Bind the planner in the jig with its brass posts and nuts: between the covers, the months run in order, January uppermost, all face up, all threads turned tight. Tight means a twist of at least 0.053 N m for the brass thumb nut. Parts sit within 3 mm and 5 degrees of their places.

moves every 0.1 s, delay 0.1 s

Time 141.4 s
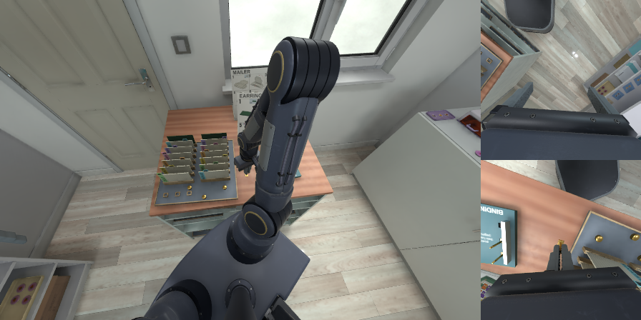C555 R512664344499600500414499449003e528534315 L350616253500600500431500428110e412537208 E454556

R554495514500498499500
R553496513500498500500
R551497512501498500500
R545500511501498499500
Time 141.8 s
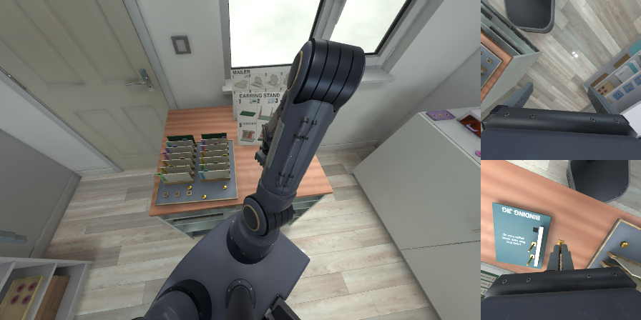C555 R534662350499600499416499446003e536535313 L350616253500600500431500428110e412537208 E454556

R534507508500498499500
R523514506
R512520503
R504523500
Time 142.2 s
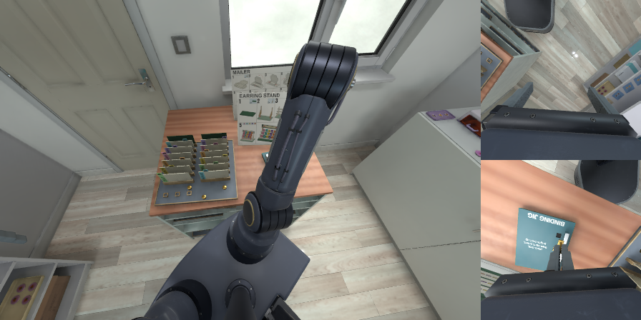C555 R549665354500600500417500444003e536537320 L350616253500600500431500428110e411538208 E454556

R500519499
R500512499
R500505499
hold
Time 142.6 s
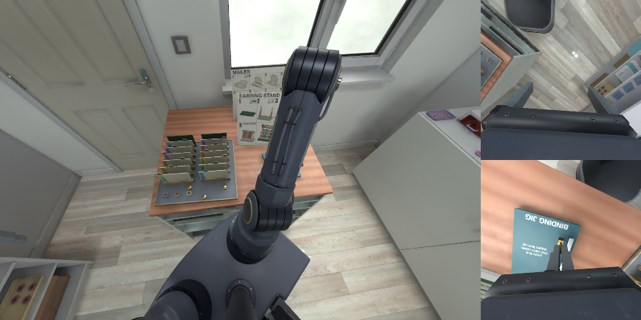C555 R550673354500600500417500444003e536542328 L350616253500600500431500428110e412537208 E454556

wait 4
R500499499
hold
hold
R500500499
hold
R500501499
R500503499
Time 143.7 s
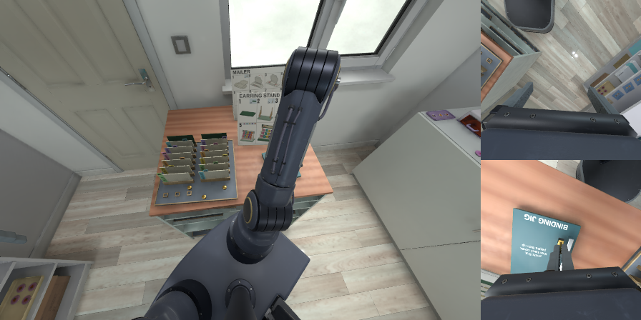C555 R550674354500600500417500444003e536542328 L350616253500600500431500428110e412537208 E454556

R501505499
R501506499
R501505499
R500504499
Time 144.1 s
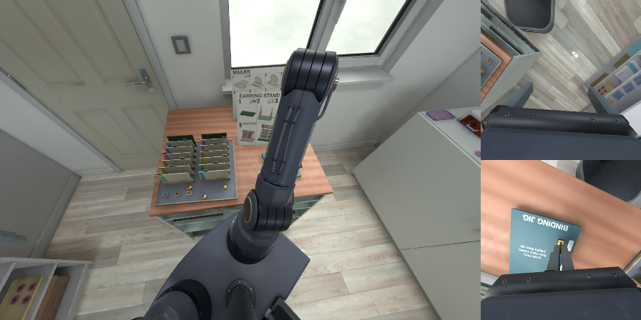C555 R550676354500600500417500444003e537544330 L350616253500600500431500428110e412537208 E454556

R500502499
R500501499500499500500
hold
hold
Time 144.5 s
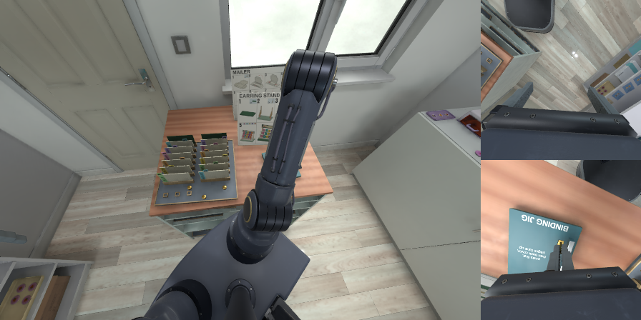C555 R550677354500600500417500444003e537544331 L350616253500600500431500428110e412537208 E454556

R501500499500500500513
hold
hold
hold
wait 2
